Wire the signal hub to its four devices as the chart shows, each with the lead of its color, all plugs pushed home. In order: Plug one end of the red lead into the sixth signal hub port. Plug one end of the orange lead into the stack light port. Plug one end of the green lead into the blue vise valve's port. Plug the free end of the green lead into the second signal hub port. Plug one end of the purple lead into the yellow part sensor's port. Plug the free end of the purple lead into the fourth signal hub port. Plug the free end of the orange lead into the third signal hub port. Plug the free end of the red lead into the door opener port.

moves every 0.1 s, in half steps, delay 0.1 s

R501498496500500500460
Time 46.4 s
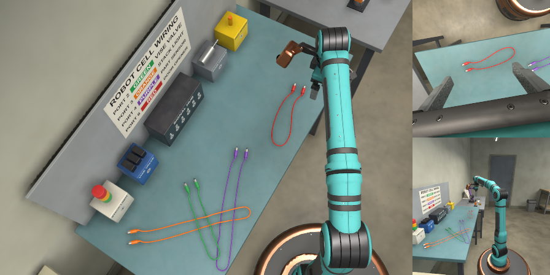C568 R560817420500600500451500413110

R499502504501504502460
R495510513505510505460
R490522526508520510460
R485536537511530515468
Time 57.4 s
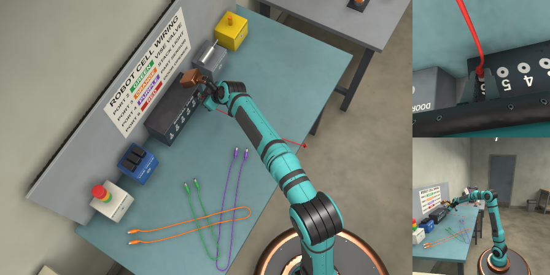C568 R455878443447578534446500416012

R503496497
hold
R501496496
hold
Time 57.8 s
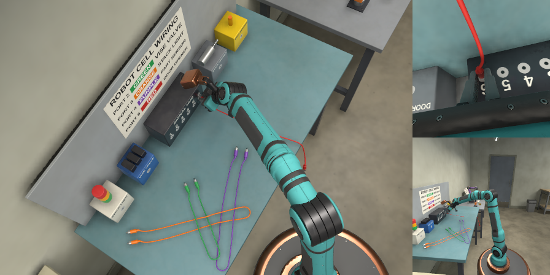C568 R455878443446576535446500416012

hold
hold
hold
hold
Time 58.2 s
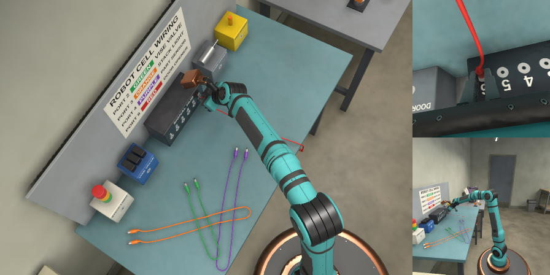C568 R455878443446576535446500416012

hold
hold
hold
hold
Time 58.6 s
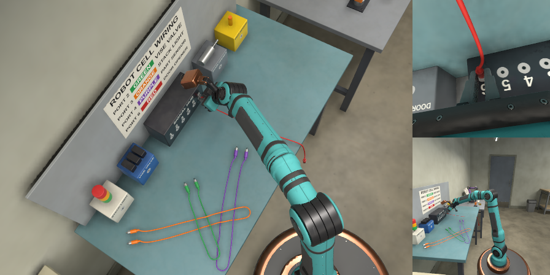C568 R455878443446576535446500416012

hold
hold
hold
hold
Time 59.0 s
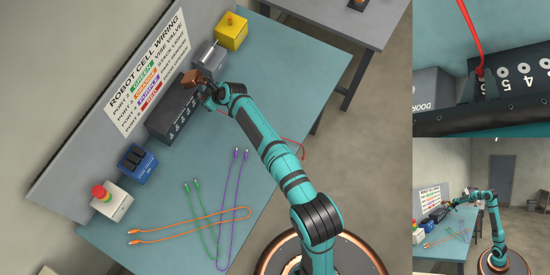C568 R455878443446576535446500416012

hold
hold
hold
hold
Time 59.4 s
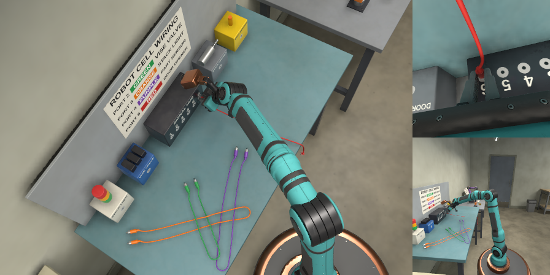C568 R455878443446576535446500416012

hold
hold
hold
hold
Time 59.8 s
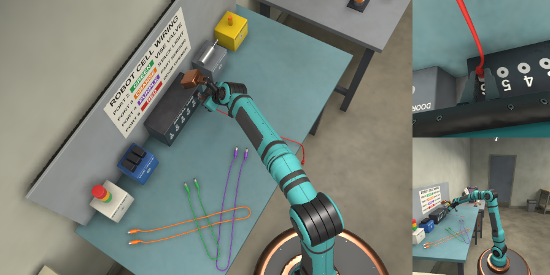C568 R455878443446576535446500416012

hold
hold
hold
hold
